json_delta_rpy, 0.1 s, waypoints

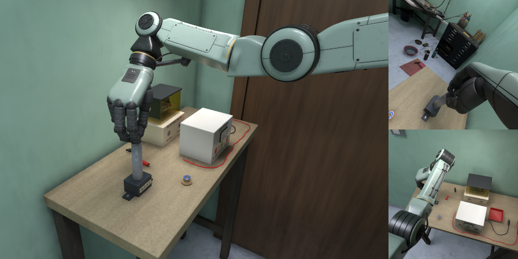R 768 115 169, 0 0 -100, -18 98 0, 13, tips 19 39 148, 31 71 149, 8 70 150, -14 51 67. Camera 359 542 484, 44 -77 -45, -85 -52 6

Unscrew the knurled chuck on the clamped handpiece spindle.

{"arm": {"position": {"x": -0.6, "y": -0.5, "z": -0.4}, "rotation": {"roll": 0.0, "pitch": 0.0, "yaw": -2.3}, "grip": 0.12, "thumb": {"thumb_x": 0.0, "thumb_y": -1.1, "thumb_z": 0.0}, "index": {"index_x": 0.0, "index_y": 0.8, "index_z": 0.0}, "middle": {"middle_x": 0.8, "middle_y": 0.2, "middle_z": -0.1}, "ring": {"ring_x": 0.0, "ring_y": -0.4, "ring_z": 0.2}}}
